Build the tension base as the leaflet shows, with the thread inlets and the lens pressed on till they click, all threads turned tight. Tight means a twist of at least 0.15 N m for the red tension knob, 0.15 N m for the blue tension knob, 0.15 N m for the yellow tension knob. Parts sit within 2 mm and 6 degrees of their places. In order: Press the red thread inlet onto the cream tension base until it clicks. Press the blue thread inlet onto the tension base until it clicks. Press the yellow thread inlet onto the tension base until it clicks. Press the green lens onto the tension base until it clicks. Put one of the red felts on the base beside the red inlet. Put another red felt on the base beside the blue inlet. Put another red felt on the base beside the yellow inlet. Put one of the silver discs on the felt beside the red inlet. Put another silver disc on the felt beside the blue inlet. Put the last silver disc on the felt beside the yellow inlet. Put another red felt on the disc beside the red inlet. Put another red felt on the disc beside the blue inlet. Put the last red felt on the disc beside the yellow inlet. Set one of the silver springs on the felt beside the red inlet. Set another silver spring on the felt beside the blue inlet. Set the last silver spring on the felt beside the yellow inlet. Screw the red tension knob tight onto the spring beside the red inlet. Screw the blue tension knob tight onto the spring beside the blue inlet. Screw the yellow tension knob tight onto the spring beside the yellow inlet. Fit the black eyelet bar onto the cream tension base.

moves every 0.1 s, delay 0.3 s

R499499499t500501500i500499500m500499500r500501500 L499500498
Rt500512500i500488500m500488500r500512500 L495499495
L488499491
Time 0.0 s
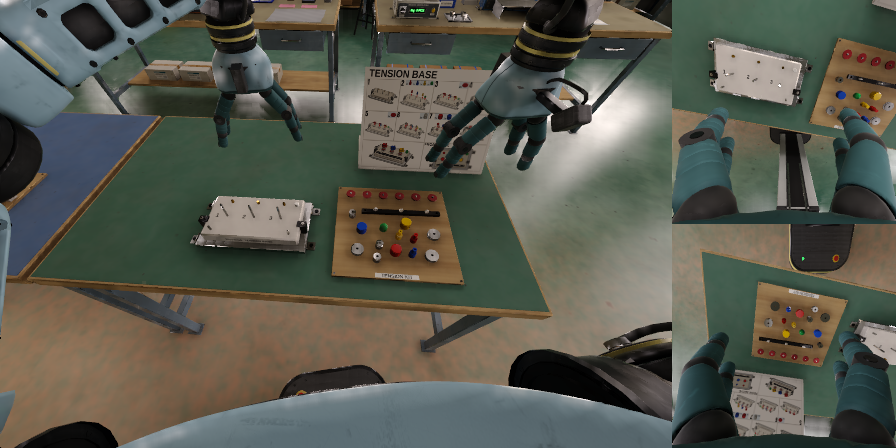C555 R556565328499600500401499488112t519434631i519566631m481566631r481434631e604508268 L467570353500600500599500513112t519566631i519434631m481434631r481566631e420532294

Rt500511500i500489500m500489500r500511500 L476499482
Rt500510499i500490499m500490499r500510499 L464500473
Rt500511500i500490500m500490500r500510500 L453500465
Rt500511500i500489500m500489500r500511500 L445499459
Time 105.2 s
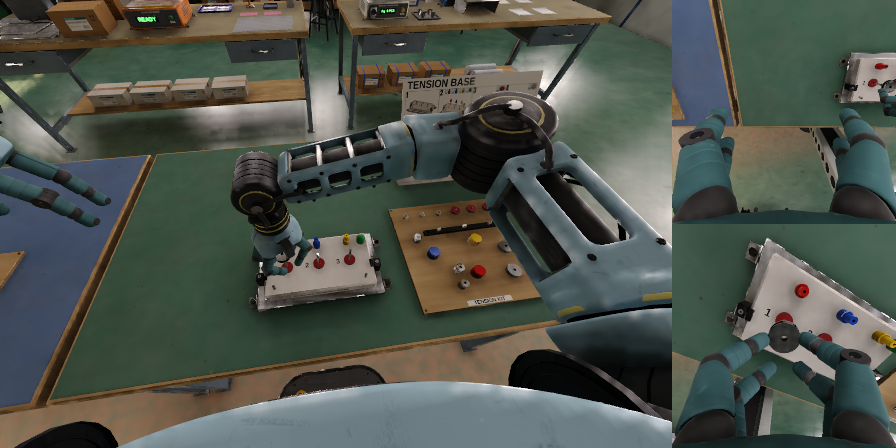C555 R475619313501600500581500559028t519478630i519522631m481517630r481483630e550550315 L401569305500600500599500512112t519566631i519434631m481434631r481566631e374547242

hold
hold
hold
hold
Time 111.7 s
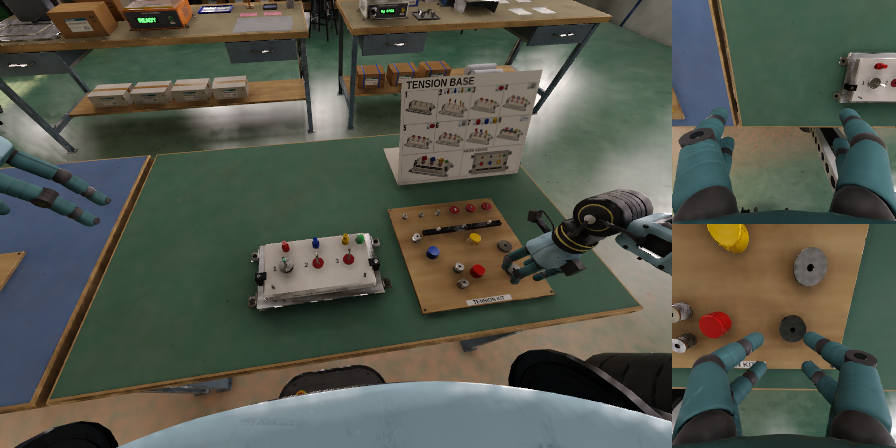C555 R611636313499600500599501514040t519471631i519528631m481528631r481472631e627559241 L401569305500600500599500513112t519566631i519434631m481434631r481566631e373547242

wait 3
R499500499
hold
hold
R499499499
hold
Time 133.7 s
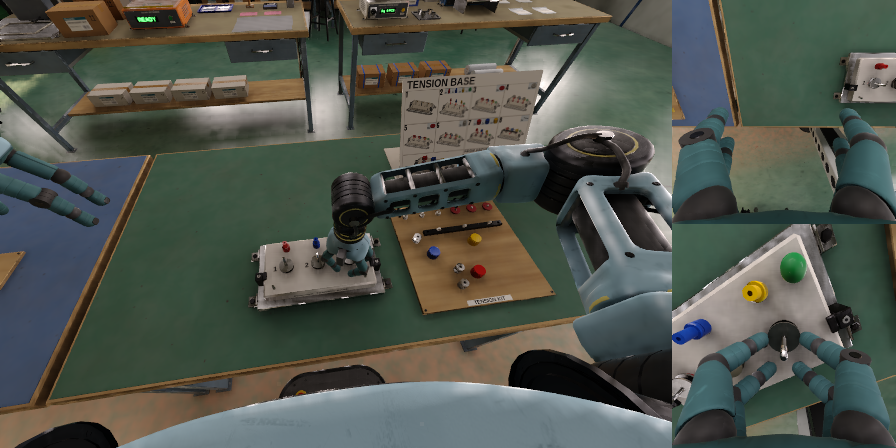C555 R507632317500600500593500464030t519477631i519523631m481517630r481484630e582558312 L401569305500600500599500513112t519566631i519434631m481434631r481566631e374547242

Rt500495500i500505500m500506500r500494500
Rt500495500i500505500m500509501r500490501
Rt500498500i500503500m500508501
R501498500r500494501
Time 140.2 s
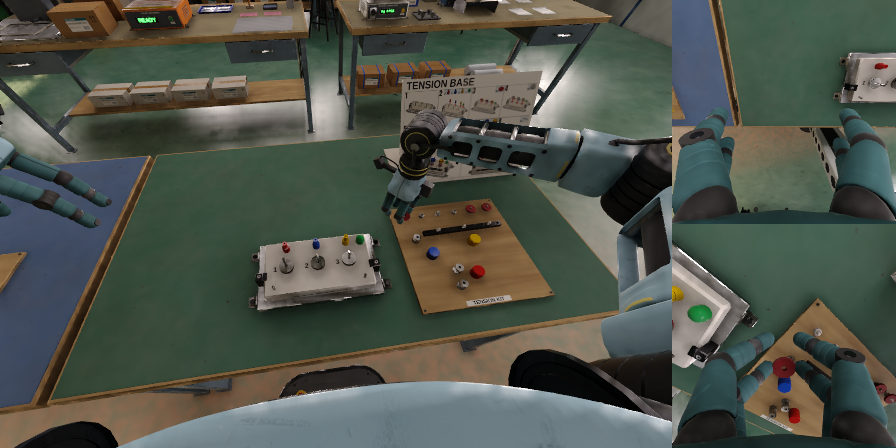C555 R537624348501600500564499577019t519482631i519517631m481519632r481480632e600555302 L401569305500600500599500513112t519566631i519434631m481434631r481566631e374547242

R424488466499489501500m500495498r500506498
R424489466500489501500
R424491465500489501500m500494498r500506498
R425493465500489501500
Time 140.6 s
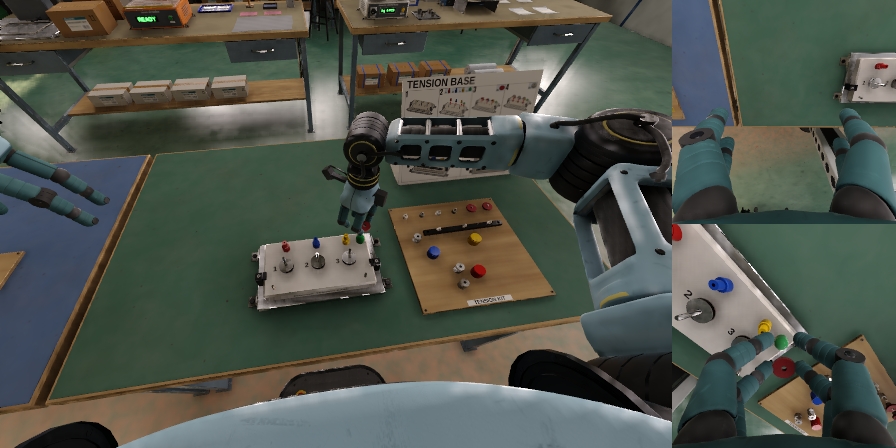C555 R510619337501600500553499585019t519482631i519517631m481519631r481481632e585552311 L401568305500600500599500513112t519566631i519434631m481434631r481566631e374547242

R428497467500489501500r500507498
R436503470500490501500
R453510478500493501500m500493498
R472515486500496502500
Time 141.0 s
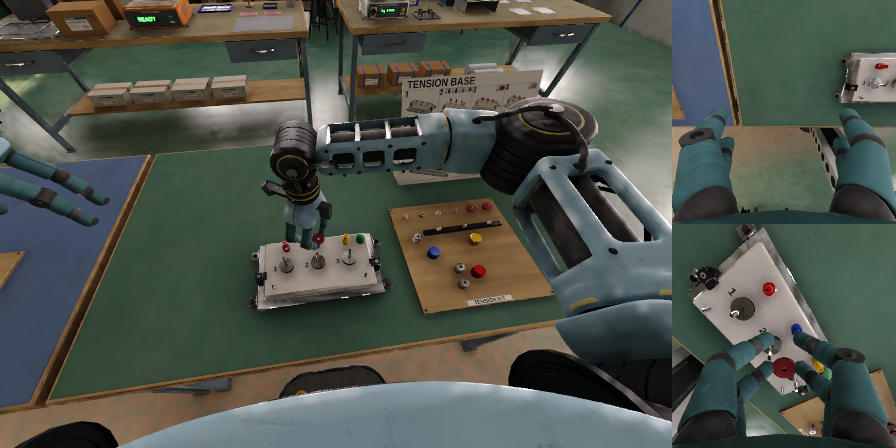C555 R484616325501600500541500591019t519482631i519517631m481519631r481481631e562552316 L401568305500600500599500513112t519566631i519434631m481434631r481566631e374547242

R488512494
hold
R500502499r500508498
Rm500492498
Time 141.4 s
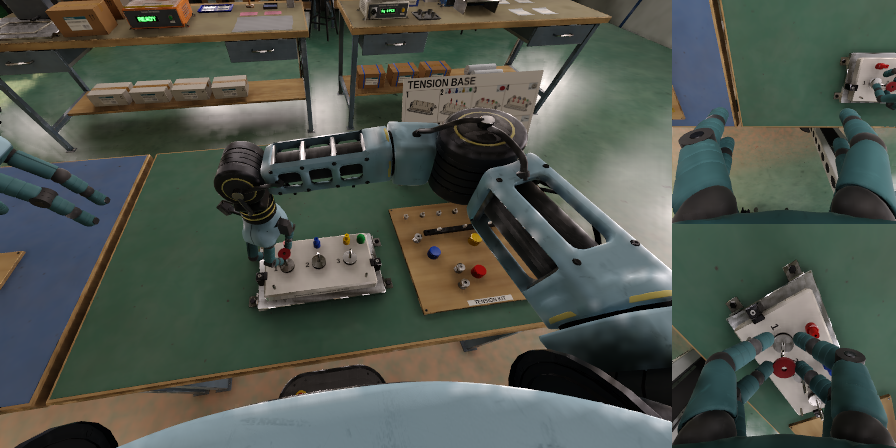C555 R468620318501600500533500594019t519482631i519517631m481519631r481481631e545554314 L401568305500600500599500513112t519566631i519434631m481434631r481566631e375547242

Rr500508497
hold
hold
hold
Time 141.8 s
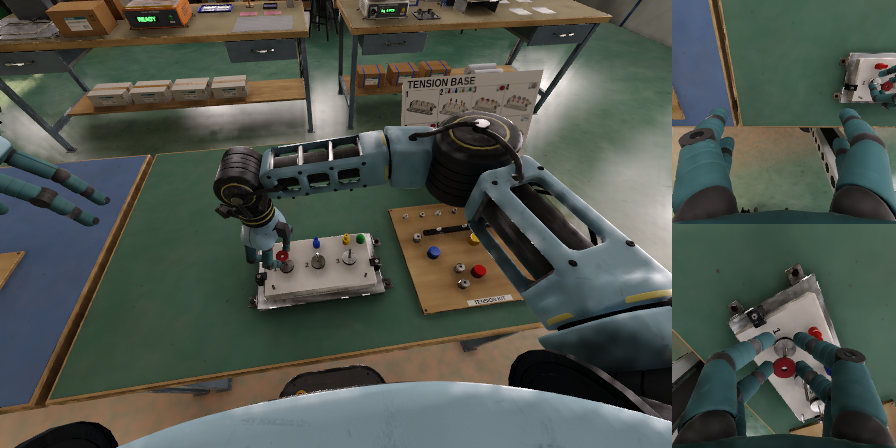C555 R467621318500600500533500594019t519482631i519517631m481519631r481481631e543555314 L401568305500600500599500513112t519566631i519434631m481434631r481566631e374547242

Rm500491497
hold
R502499500r500508498
Rm500491497
Rm500490497
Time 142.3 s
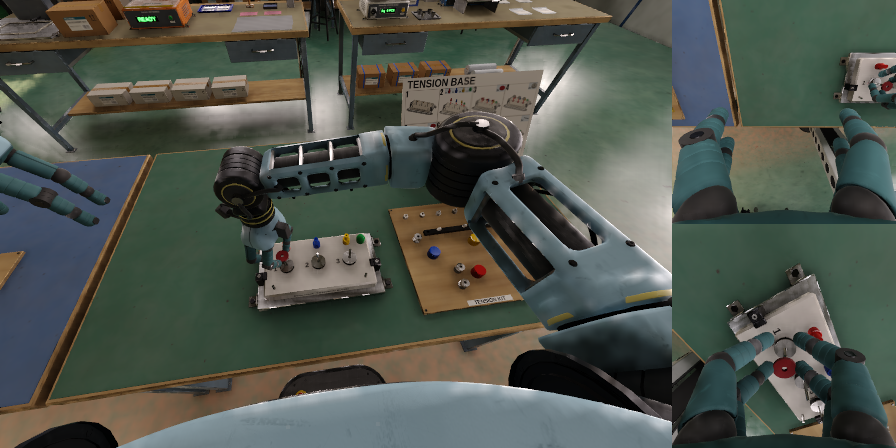C555 R467621318500600500533500594019t519482631i519517631m481519631r481481631e544555314 L401568305500600500599500513112t519566631i519434631m481434631r481566631e374547242

R502500499
Rr500509497
Rr500510497
hold
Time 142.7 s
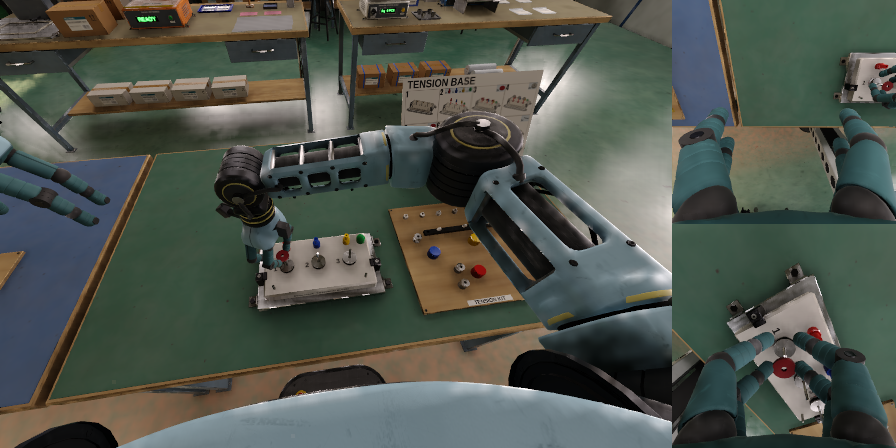C555 R467621318500600500533500594019t519482631i519517631m481519631r481481631e544555314 L401568305500600500599500513112t519566631i519434631m481434631r481566631e374547242

hold
R501502500
R502504500
R502506500m500490497r500511497
R502508499
R501511499
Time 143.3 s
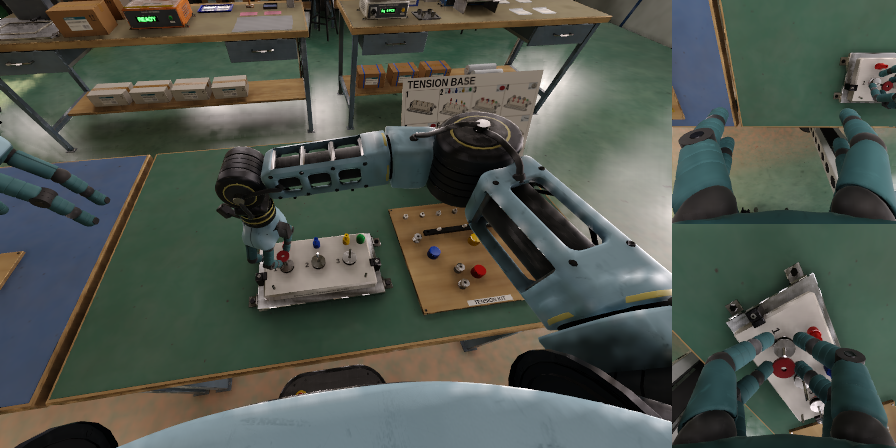C555 R468621318500600500533500594019t519482631i519517631m481519631r481481631e544555314 L401568305500600500599500513112t519566631i519434631m481434631r481566631e374547242

R501514499
R501516499
R501516499r500511496
R501510499m500489497
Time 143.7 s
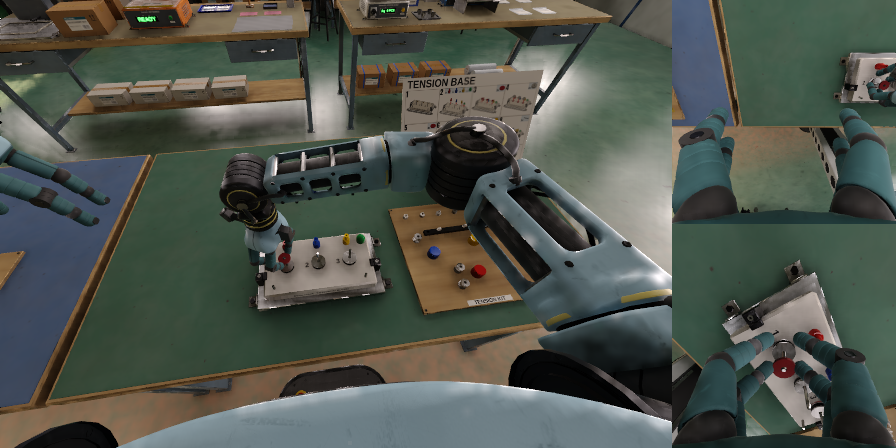C555 R468625318500600500533500594019t519482631i519517631m481519631r481481631e544557314 L401568305500600500599500513112t519566631i519434631m481434631r481566631e374547242

Rr500512496
hold
hold
R501498499t500494500i500507500m500495497r500505497
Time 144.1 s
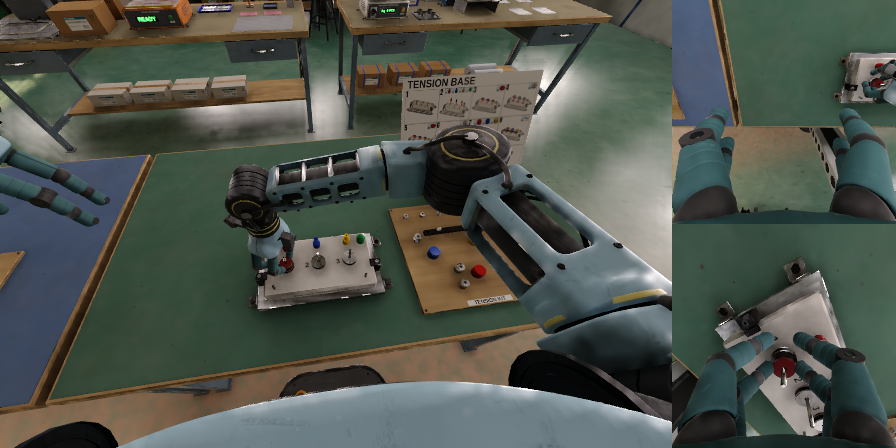C555 R468629318500600500533500594019t519482631i519517631m481519631r481481631e543559314 L401568305500600500599500513112t519566631i519434631m481434631r481566631e374547242

R501496499t500493500m500497497r500503497
Ri500507500m500498497r500502497
Rt500497500m500499498r500501498
Rm500500499r500500499
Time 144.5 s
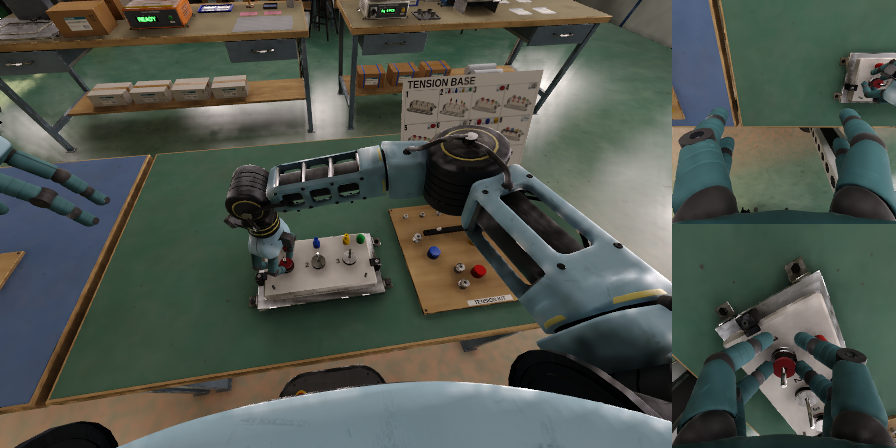C555 R468629318500600500533500594024t519480631i519520631m481519631r481481631e543559314 L401568305500600500599500513112t519566631i519434631m481434631r481566631e374547242

Rr500499500
Rm500501500r500499500
Rm500502501r500498501
Rm500503501r500497501
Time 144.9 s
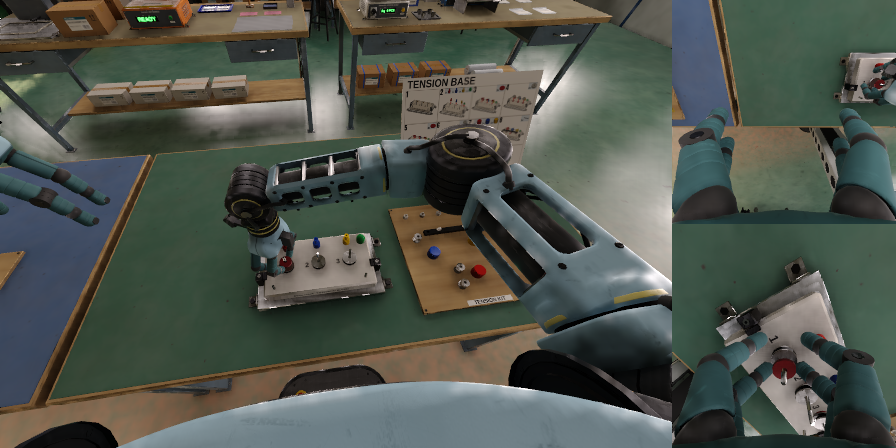C555 R468629318500600500533500594034t519475631i519525631m481520629r481480629e543559314 L401568305500600500599500513112t519566631i519434631m481434631r481566631e374547242

Rm500503501r500496501
Rm500503501r500497501
hold
hold
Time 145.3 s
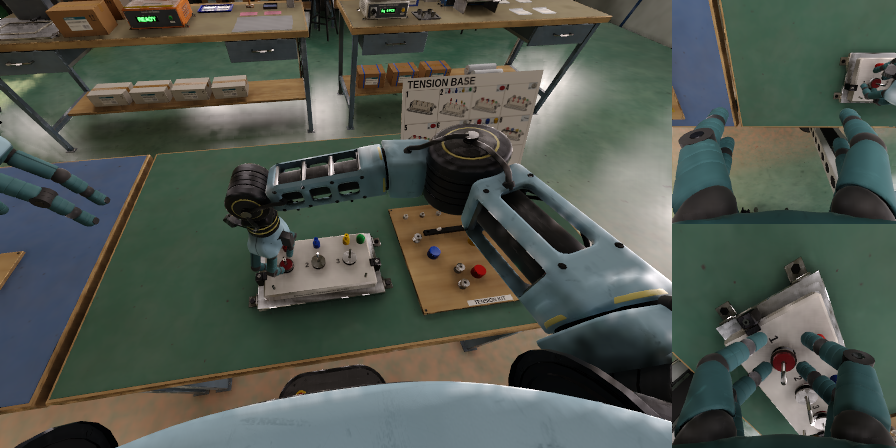C555 R468629318500600500533500594034t519475631i519525631m481522630r481478630e543559314 L401568305500600500599500513112t519566631i519434631m481434631r481566631e374547242

R501490499
R502478499
R504461500
R510451503500501500500
R530458512500504500500
R552475520500507499500
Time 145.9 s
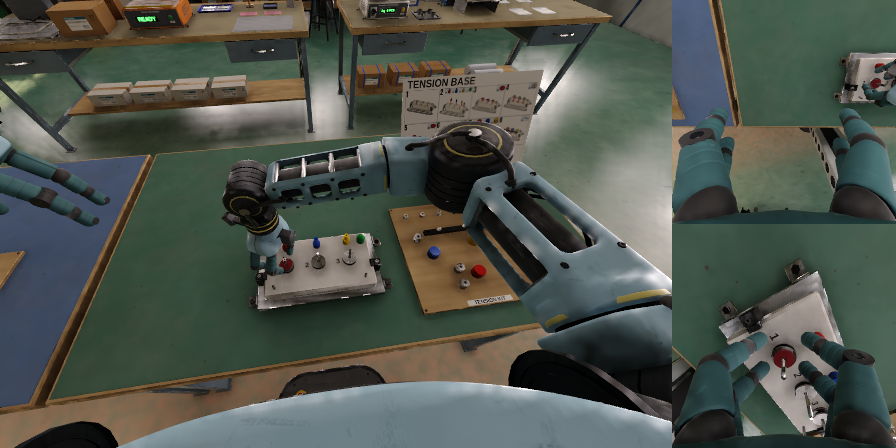C555 R468626318500600500533500594034t519475631i519525631m481524631r481475631e544558314 L401568305500600500599500513112t519566631i519434631m481434631r481566631e374547242

R569492527500509499500
R575502529500509499500e565496498
R576508529499510500500
R575511528499510499500
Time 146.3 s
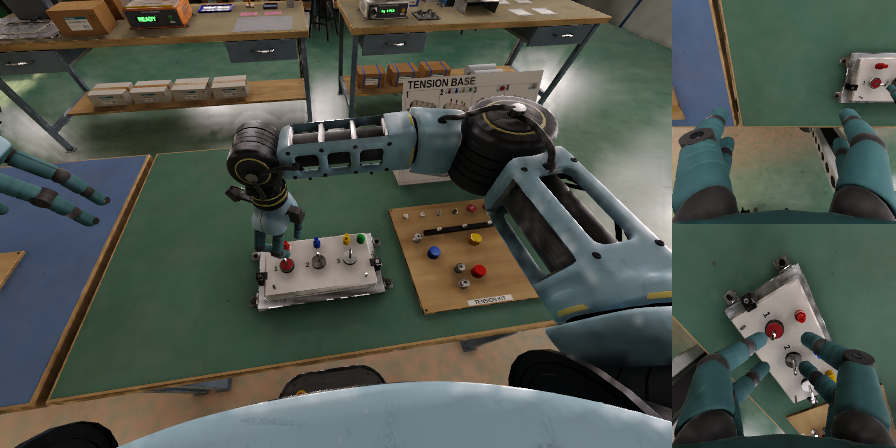C555 R477612322500600500537500593034t519475631i519525631m481524631r481475631e554551316 L401569305500600500599500513112t519566631i519434631m481434631r481566631e375547242

R575513528500510499500
R575514528500510499500
R575514528500510499500
R575514529500510499500
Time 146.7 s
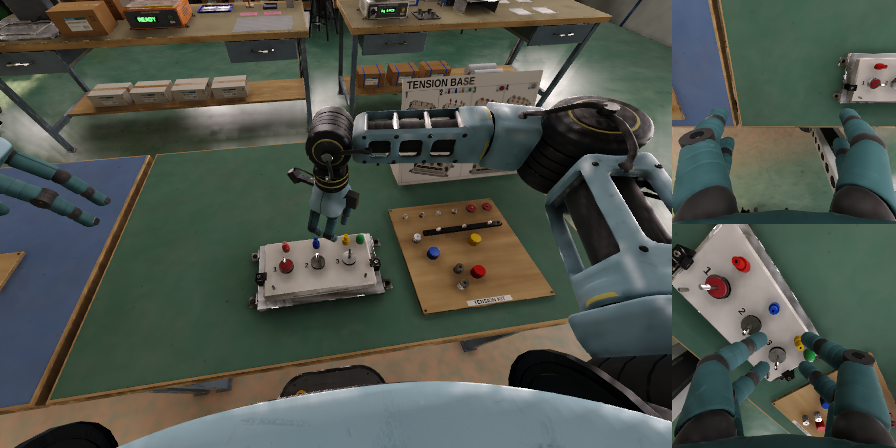C555 R502614332499600500547500588034t519475631i519525631m481524631r481475631e577551313 L401569305500600500599500513112t519566631i519434631m481434631r481566631e374547242

R575514529500509499500
R575514528500509499500
R575514528500510499500e528503478
R574514528500510499500e522502481
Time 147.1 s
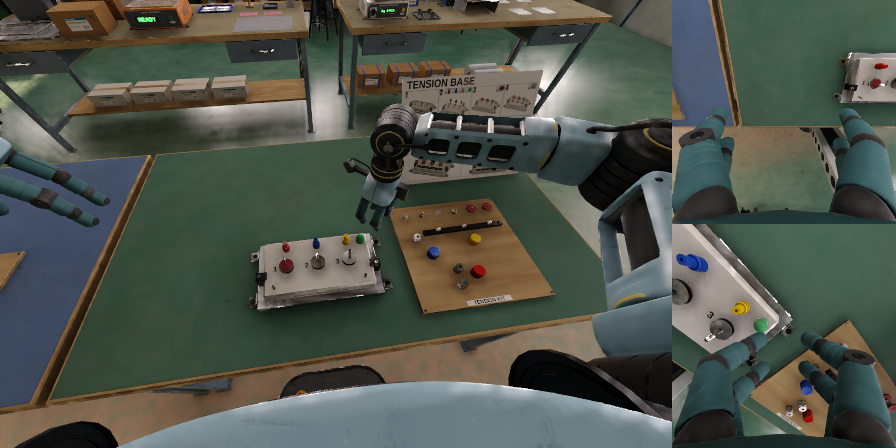C555 R528618342499600500557500582034t519475631i519525631m481525631r481475631e595553306 L401569305500600500599500513112t519566631i519434631m481434631r481566631e374547242

R574514528501510499500e517502484
R573514529501510499500
R573515529501510499500
R573516528501509499500
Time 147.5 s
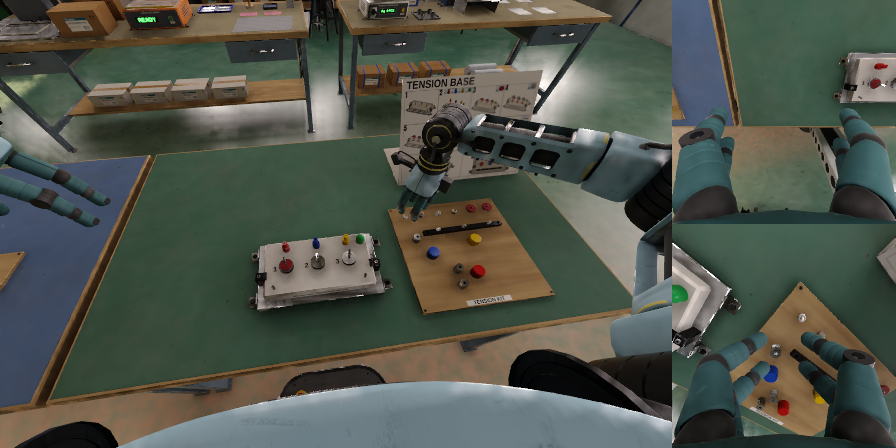C555 R554623352500600499567501575034t519475631i519525631m481525631r481475631e606555297 L401569305500600500599500513112t519566631i519434631m481434631r481566631e374547242

R569517526501508499500
R561518523501508499500
R546517517501506499500
R530515511501504499500
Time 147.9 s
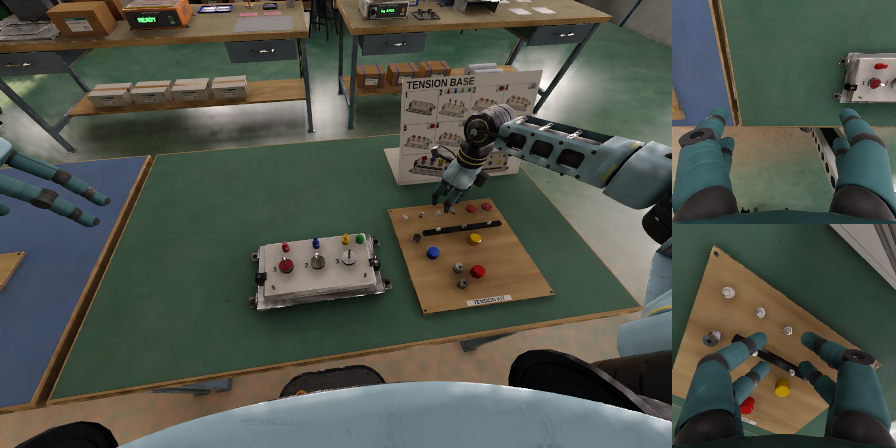C555 R579629363500600499575501566034t519475631i519525631m481525631r481475631e609557294 L401569305500600500599500513112t519566631i519434631m481434631r481566631e374547242

R515510505
hold
hold
hold
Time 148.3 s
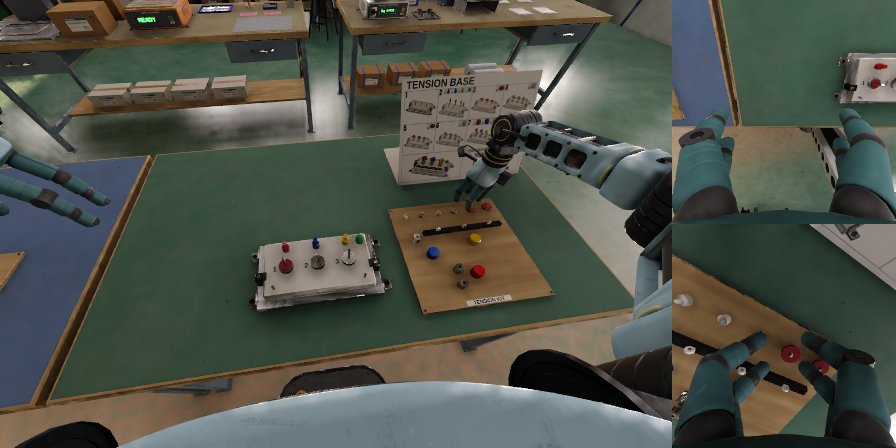C555 R597635369500600499580501560034t519475631i519525631m481525631r481475631e607560296 L401569305500600500599500513112t519566631i519434631m481434631r481566631e374547242

hold
hold
hold
R499499499
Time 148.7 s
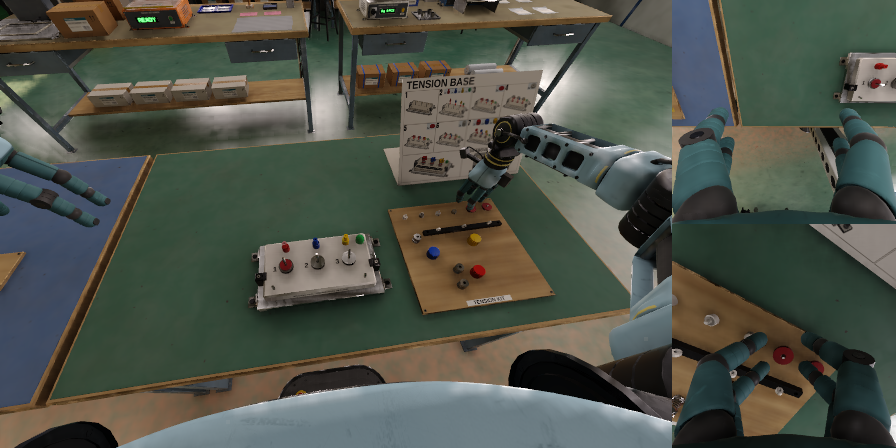C555 R599636370500600500580500560034t519475631i519525631m481525631r481475631e606561296 L401569305500600500599500513112t519566631i519434631m481434631r481566631e374547242

hold
R499499499
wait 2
R499505499
R499511500
R499515499
R500514499
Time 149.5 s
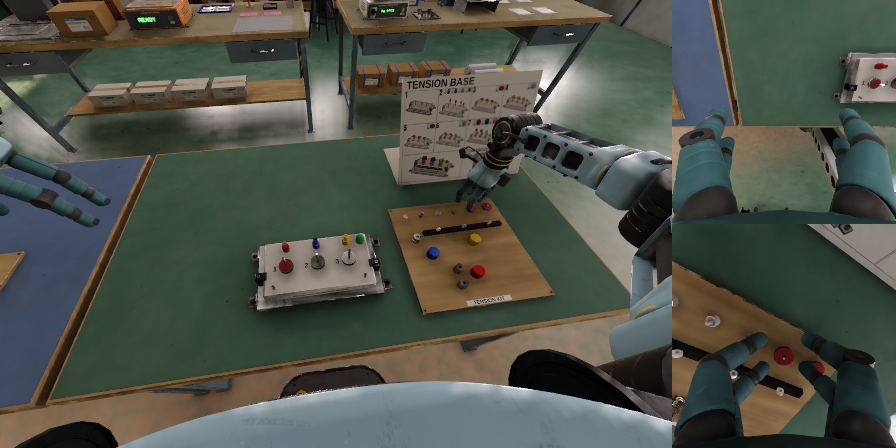C555 R598636370500600500580500560034t519475631i519525631m481525631r481475631e606561296 L401569305500600500599500513112t519566631i519434631m481434631r481566631e374547242

R500509499
hold
hold
hold
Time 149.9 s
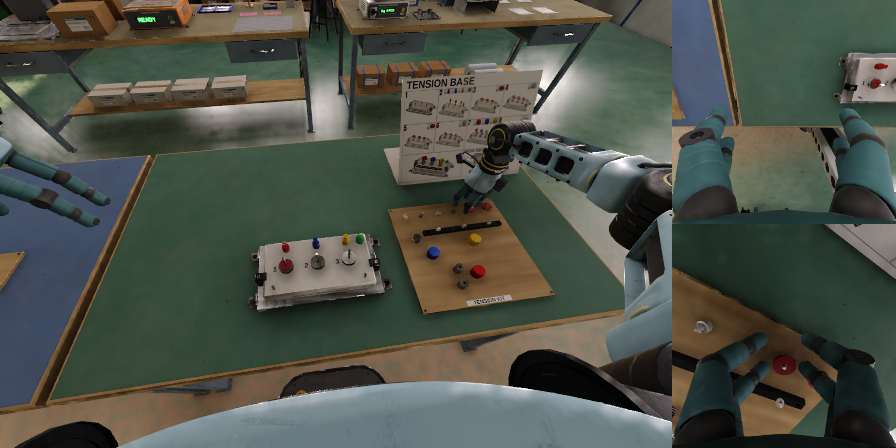C555 R598641370500600500580500560034t519475631i519525631m481525631r481475631e605562297 L401569305500600500599500513112t519566631i519434631m481434631r481566631e374547242

Rt500505500i500496500m500495500r500504500
hold
Rt500505500i500496500r500504500
Rt500503500i500496500m500496500r500504500
Rt500501500i500499500m500499500r500501500
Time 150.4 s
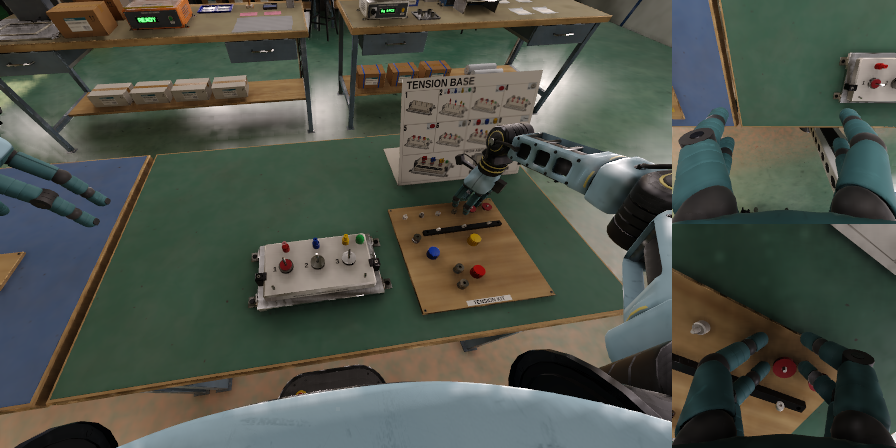C555 R598642370500600500580500560030t519477631i519524631m481523631r481477631e605563297 L401569305500600500599500513112t519566631i519434631m481434631r481566631e374547242

Rt500503499i500496499m500495499r500504499
R500498499t500505498i500492498m500491497r500509497
R499490499t500505498m500490497
R495480497t500505499i500493498m500490497r500510497
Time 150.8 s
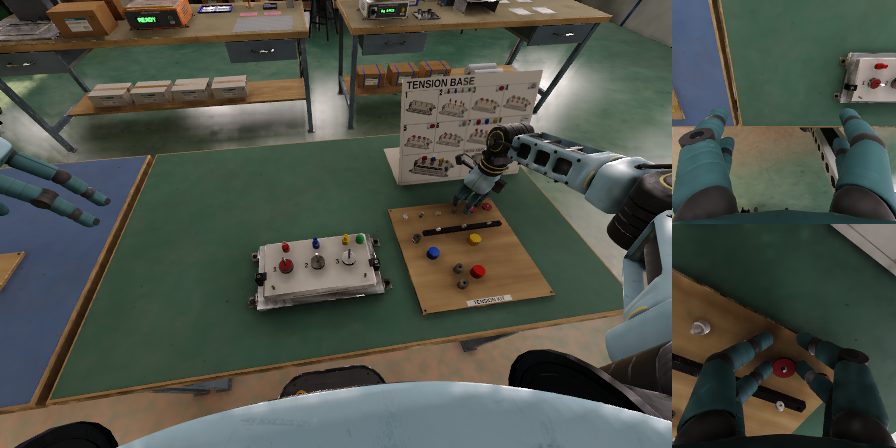C555 R598642370500600500580500560023t519481631i519520631m481520631r481479631e605563297 L401569305500600500599500513112t519566631i519434631m481434631r481566631e374547242

R480472490500497500500
R463469482500494500500t500496502i500505502m500499500r500502501
R446472474499492500500e509485492
R435476470499490501500
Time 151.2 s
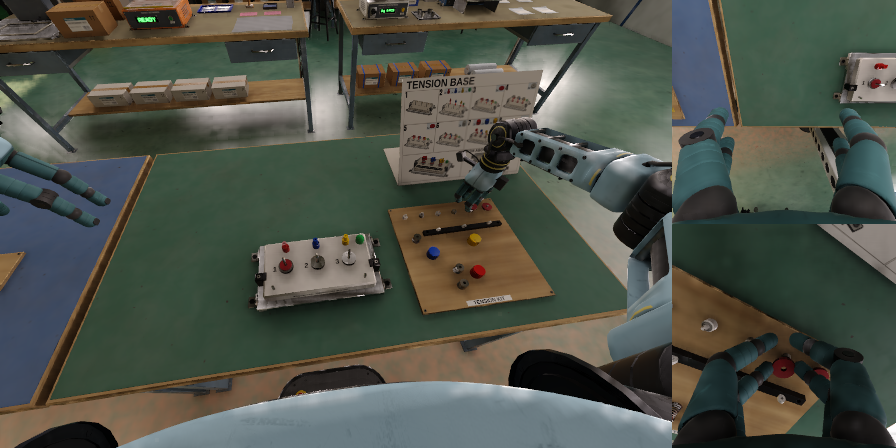C555 R597638370500600500580499560009t519487629i519513629m481518631r481481630e606562296 L401569305500600500599500513112t519566631i519434631m481434631r481566631e374547241

R429481467499489501500
R427484466499489501500m500498500r500504499
R427486466499489501500
R427487466499489501500r500505499
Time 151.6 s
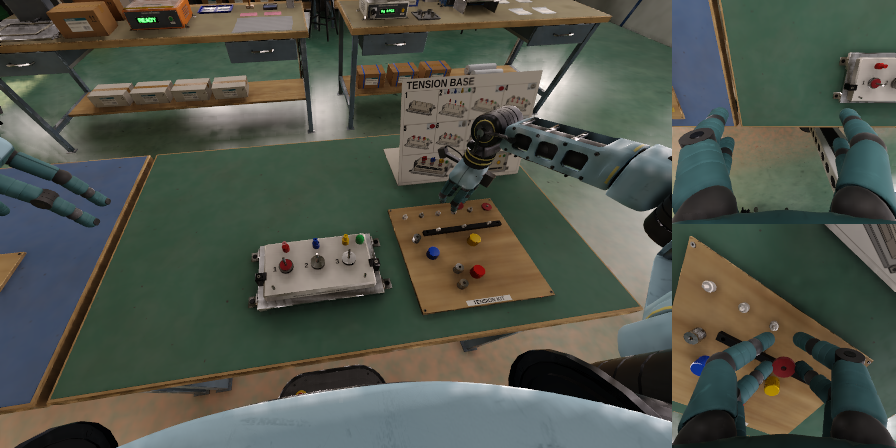C555 R578628362501600501574499568018t519483631i519517631m481519631r481480632e609557293 L401569305500600500599500513112t519566631i519434631m481434631r481566631e374547242

R427488466499489501500m500497500e479494520
R426488465499489501500m500496499e473494524
R426488465499488500500e468494525
R427488465500488500500m500495498r500504498e463496526
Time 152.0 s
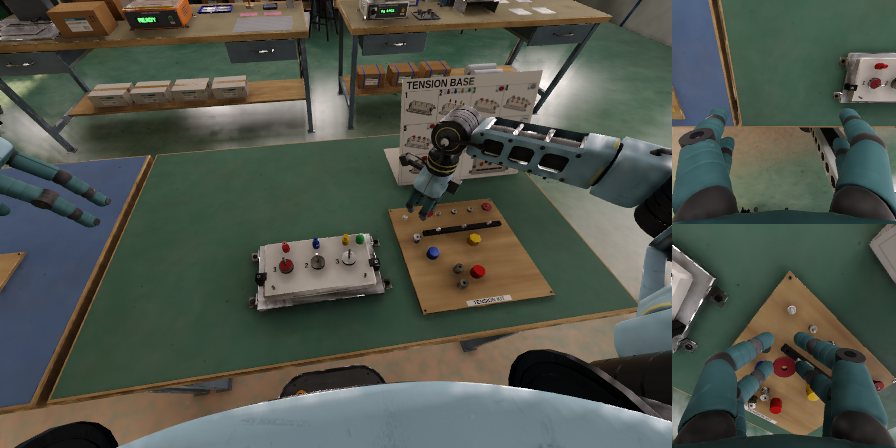C555 R552624351500600500564499577019t519482631i519518631m481520632r481481632e607555296 L401569305500600500599500513112t519566631i519434631m481434631r481566631e374547242

R427488466500488501500e457496526
R427489465499489501500m500495498e451495525
R427491465499489501500m500494498r500505498
R428493466499489501500m500494499
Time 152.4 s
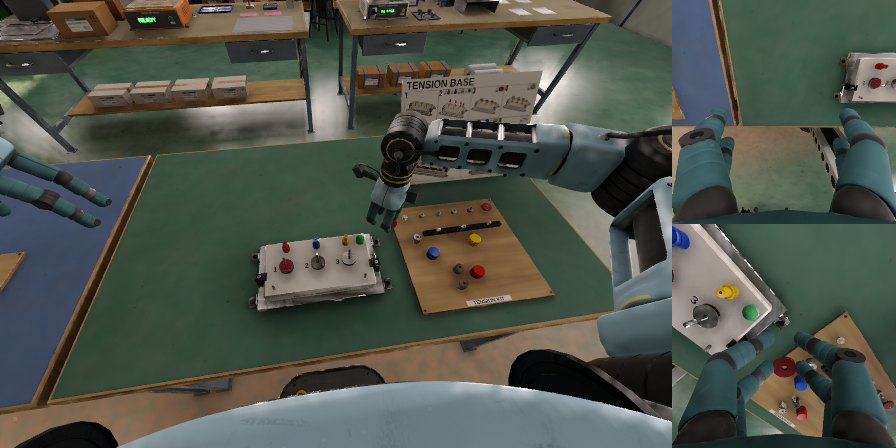C555 R527620339501600501552499585019t519482631i519518631m481520632r481481632e597554305 L401569305500600500599500513112t519566631i519434631m481434631r481566631e374548242

R432498468500489501500
R439504471500490501500
R456511478500493501500m500494498r500506499
R473515486m500493498
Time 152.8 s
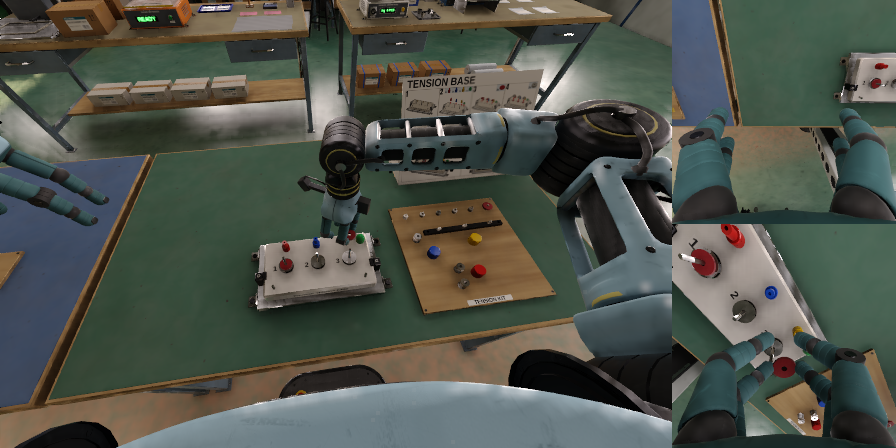C555 R501616328501600500540500591019t519482631i519518631m481519631r481481631e578551313 L401568305500600500599500513112t519566631i519434631m481434631r481566631e374547242

R489512493
R497506497500499501500
Rm500493498r500507498
hold
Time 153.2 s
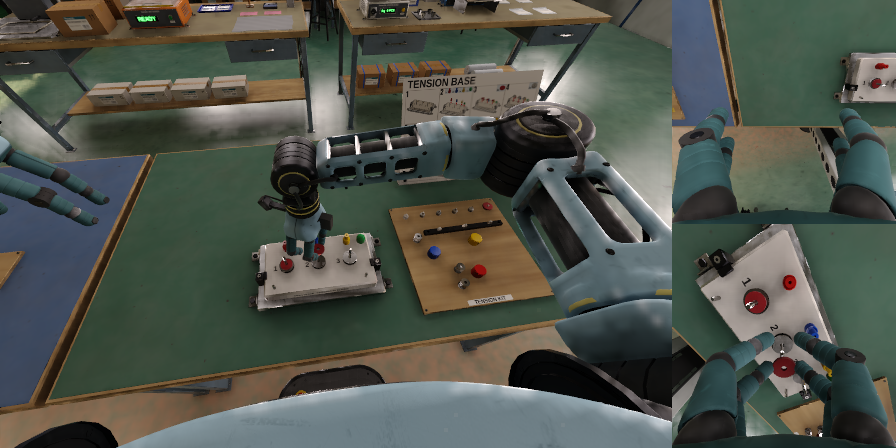C555 R486619321501600500533500594019t519482631i519518631m481519631r481481631e563553316 L401568305500600500599500513112t519566631i519434631m481434631r481566631e374547242

hold
Rr500508498
Rm500492497
R502500500
Rr500508497
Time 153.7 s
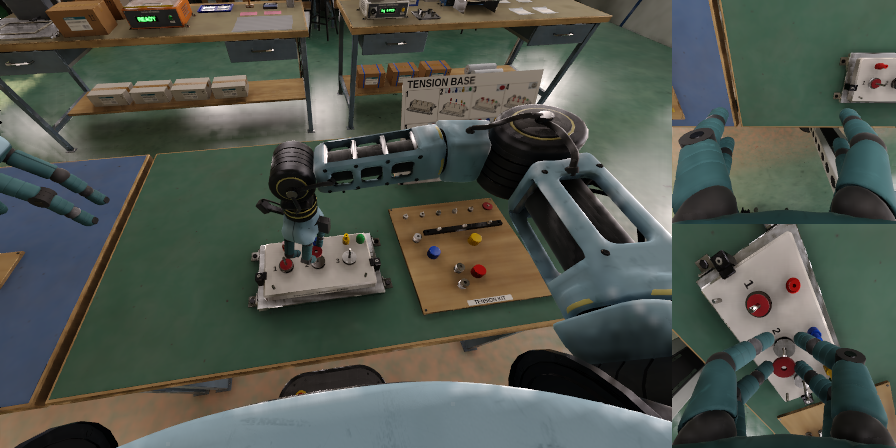C555 R486620320500600500533500595019t519482631i519518631m481519631r481481632e561554316 L401568305500600500599500513112t519566631i519434631m481434631r481566631e374547242

hold
Rr500509497
hold
hold
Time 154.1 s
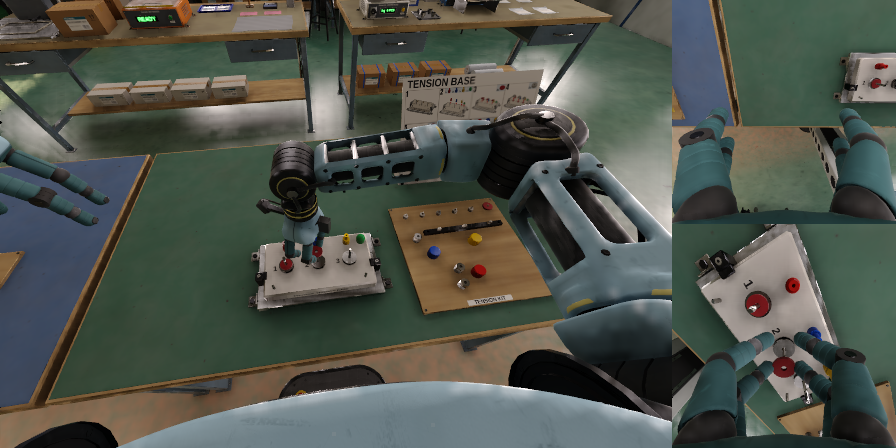C555 R486620321500600500533500595019t519482631i519518631m481519631r481481632e562554316 L401568305500600500599500513112t519566631i519434631m481434631r481566631e374547242

R502500499m500491497
R503501499r500509497
R503503499
R502505499
R502506499r500510497
R501508499
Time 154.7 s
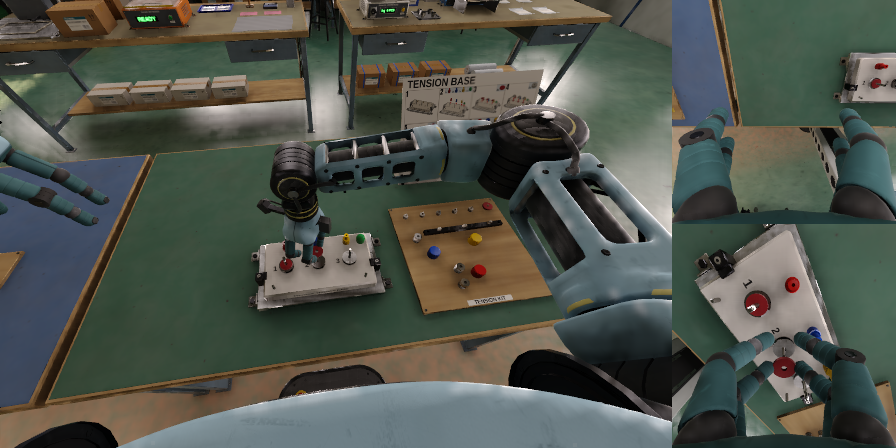C555 R486621321500600500533500595019t519482631i519518631m481519631r481481631e562554316 L401568305500600500599500513112t519566631i519434631m481434631r481566631e374547242

R501511499m500490497
R501515499
R502516499
R501514499
